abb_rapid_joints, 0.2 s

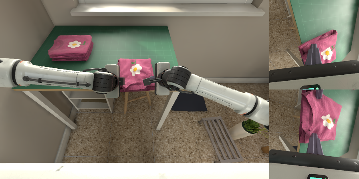R joints 47 34 -69 106 -153 65 -25, 553 -80 793, 60 23 -77, 79 0 61, 0. L joints 79 29 -109 106 29 -64 8, 547 72 793, 64 -10 -76, 77 0 64, 0. Torso joints 337. Base. Head 0 55. Camera 142 0 1295, 57 0 -82, 0 -100 0
T_ROB_R: MoveAbsJ [47.1,34.2,-68.8,105.6,-153.2,65.1,-25.2], vmax, fine, tool0;
T_ROB_R: g_MoveTo 0.0;
T_ROB_L: MoveAbsJ [78.8,28.6,-109.1,105.8,29.4,-63.7,7.8], vmax, fine, tool0;
T_ROB_L: g_MoveTo 0.0;
Set_torso [336.7];
Set_base [0.0,0.0,0.0];
Set_head [-0.1,55.1];

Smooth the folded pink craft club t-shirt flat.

T_ROB_R: MoveAbsJ [46.9,34.2,-68.9,105.7,-153.3,65.1,-25.1], vmax, fine, tool0;
